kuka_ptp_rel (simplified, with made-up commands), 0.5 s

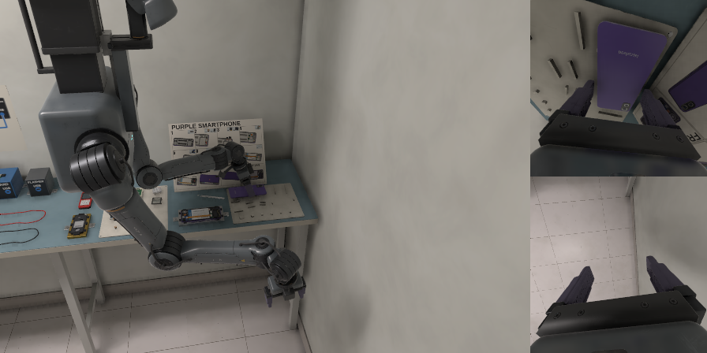R joints 18 -4 17 84 38 -99 34, 515 -317 56, 11 24 -97, 99 5 13, 94. L joints 6 -6 14 92 12 -78 -26, 518 322 27, 32 0 -95, -2 100 0, 83. Torso joints 561. Base. Camera 239 -1137 1106, 19 80 -56, 98 -21 3

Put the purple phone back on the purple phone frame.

L: PTP_REL {A1 0.07, A2 -0.09, A3 0.21, A4 -0.45, A5 -0.16, A6 0.39, A7 -0.02}
L: GRIP(70.3)
